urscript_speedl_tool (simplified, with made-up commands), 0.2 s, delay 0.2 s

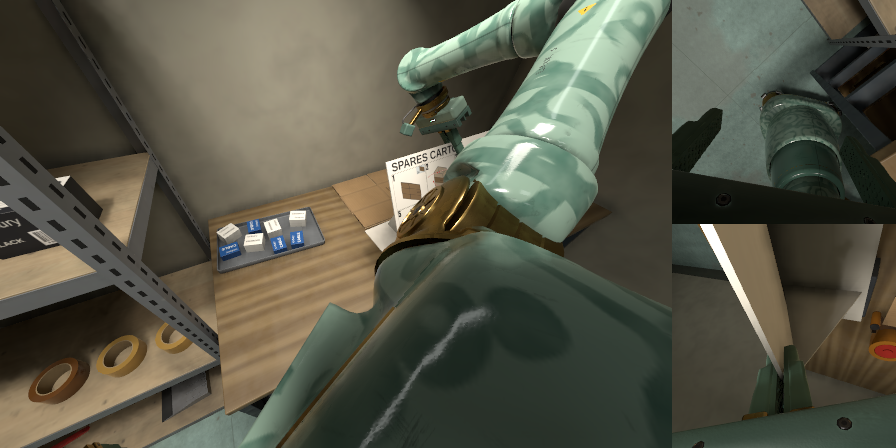R 310 270 541, 64 76 -15, -41 50 77, 3. L -379 529 -61, 0 100 0, 50 0 87, 110. Base. Head -60 45. Camera 623, 0 71 71, 100 0 0

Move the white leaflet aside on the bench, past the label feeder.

right: speedl(in_tool([0.000, 0.000, 0.000, 0.00, 0.00, 0.00]), a=5)
right: rq_move(255)
left: speedl(in_tool([0.000, 0.000, 0.000, 0.00, 0.00, 0.00]), a=5)
left: rq_move(0)
set_base([-0.084, -0.152, -0.08])
set_head([0.00, 0.00])
